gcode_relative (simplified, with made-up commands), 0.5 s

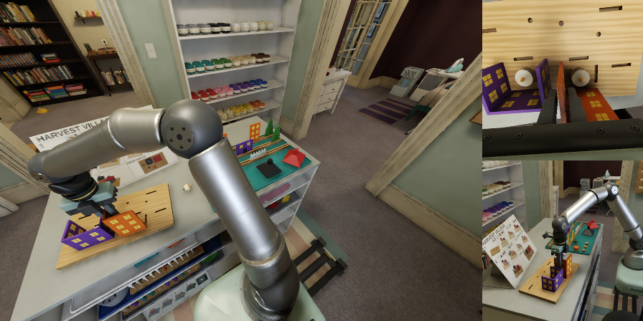R 437 354 113, 0 1 -100, -9 -100 -1, 15. Base. Head -29 44. Camera 4 110 599, 63 -36 -69, -49 -87 0

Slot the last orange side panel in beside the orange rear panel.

G91 G1 X11.7 Y-31.3 Z71.7 A-0.3 B0.0 C-4.5 S26.2
